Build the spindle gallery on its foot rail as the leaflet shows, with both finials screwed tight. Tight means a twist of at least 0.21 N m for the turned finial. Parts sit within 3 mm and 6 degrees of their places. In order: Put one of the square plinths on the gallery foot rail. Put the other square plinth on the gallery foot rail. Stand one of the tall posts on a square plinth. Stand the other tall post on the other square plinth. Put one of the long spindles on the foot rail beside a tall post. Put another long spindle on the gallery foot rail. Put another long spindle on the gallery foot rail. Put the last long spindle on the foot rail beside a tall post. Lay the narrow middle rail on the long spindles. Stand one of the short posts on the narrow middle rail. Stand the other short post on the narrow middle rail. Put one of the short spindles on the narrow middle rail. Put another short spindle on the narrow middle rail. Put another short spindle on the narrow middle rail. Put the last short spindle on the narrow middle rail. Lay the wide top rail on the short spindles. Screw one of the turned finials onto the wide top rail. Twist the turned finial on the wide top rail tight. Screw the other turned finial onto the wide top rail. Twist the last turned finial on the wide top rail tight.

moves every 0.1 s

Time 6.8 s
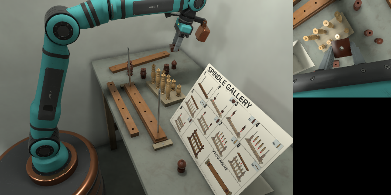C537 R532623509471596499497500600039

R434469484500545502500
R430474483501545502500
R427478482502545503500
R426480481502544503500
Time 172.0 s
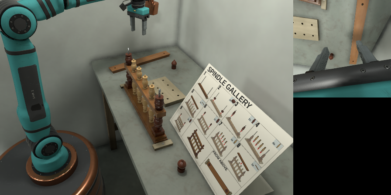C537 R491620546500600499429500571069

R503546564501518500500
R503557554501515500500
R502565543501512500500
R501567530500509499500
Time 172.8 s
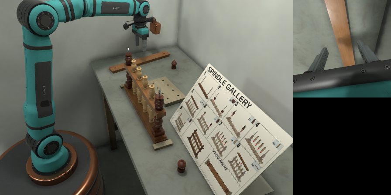C537 R493655570500600499447501585074

R499510500501500500500
hold
hold
hold
hold
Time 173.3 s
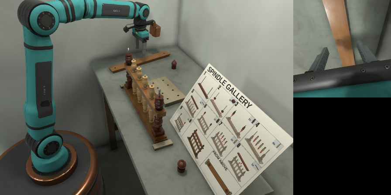C537 R493658570500600500447500585071

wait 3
R499498498
hold
hold
R500509499
R500519499
R499529499
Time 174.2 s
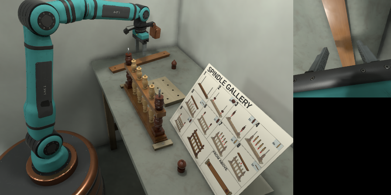C537 R493662570500600500447500585071

R499532499
R499533499
R499531499
R499528499
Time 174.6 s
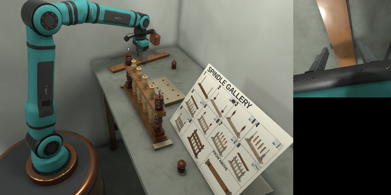C537 R493673570500600500448500585071

R499523499
R499515499
hold
R500501499
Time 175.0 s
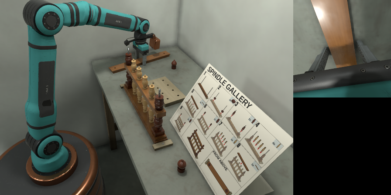C537 R493678570500600500448500585071

hold
R500498499500500500460
R499498499500500500460
R499498499500500500460
R499499499500500500460
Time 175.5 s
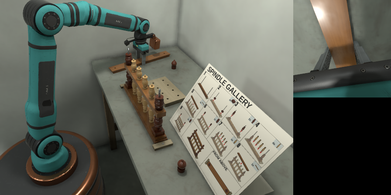C537 R493678570500600500448500585054

R499499499500500500490
R499499499500500500490
R499499499500500500490
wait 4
R500490499
R500479499
R500464499
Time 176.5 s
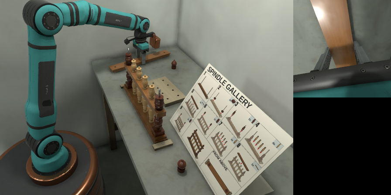C537 R493675570500600499448500585054

R499453498
R499443497501499500500
R499436495
R500433491500497500500
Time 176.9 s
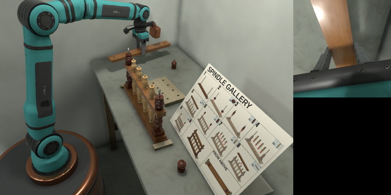C537 R493657569500600500447500585054

R500432488500496500500
R500432483500495500500
R500433479500493500500
R500435473500491500500
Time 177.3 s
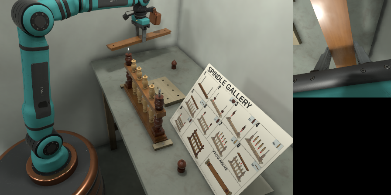C537 R493636564500600500441500581054

R500437468500489500500
R500442462500488500500
R500446457500486500500
R500451451500484500500
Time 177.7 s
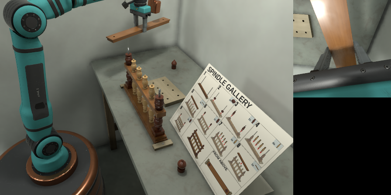C537 R493618552500600500430500572054

R501456446499482500500
R501463441499480500500
R501469437499479500500
R501475435500478500500
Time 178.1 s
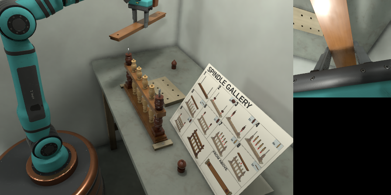C537 R494606533500600500416500554054

R501481433500478500500
R501486432499477500500
R501490431499477500500
R501492431499477500500
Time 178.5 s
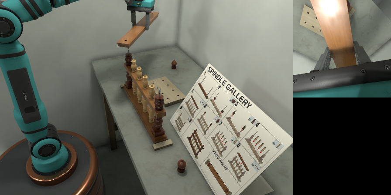C537 R494602512500600500405500530054

R501494430499477500500
R501494430499477500500
R502495430499477500500
R502495430499477500500
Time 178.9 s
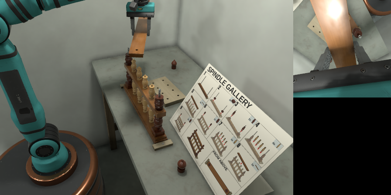C537 R495600490500600499400500504054

R502495431499477500500
R501496432499477500500
R501497434499478500500
R501504441499480500500
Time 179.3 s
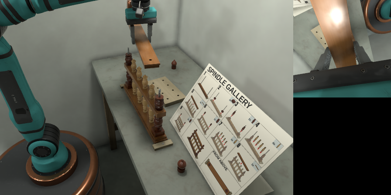C537 R496599468500600499403500478054

R501512450499483500500
R501522463499488499500
R500529475499492499500
R500529486
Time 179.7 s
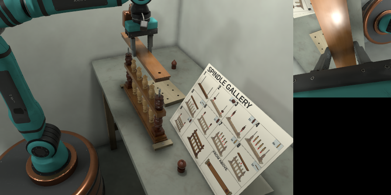C537 R496607456501600499407500464054

R499525493499498500500
R499515497
hold
hold
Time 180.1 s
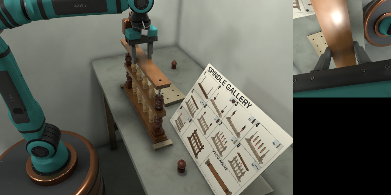C537 R496612455501600498407500463054

hold
R499499500
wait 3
R499499501
hold
hold
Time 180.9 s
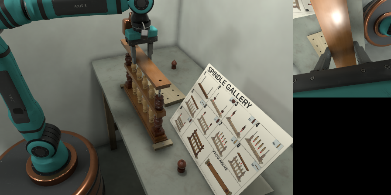C537 R496612455501600498407500463054

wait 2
R499501500
R498503500
R498505500
R498505500
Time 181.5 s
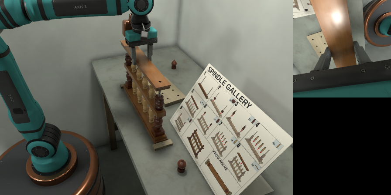C537 R496614455501600498407500463054

R499505500
R499505500
R499505500
R499504500
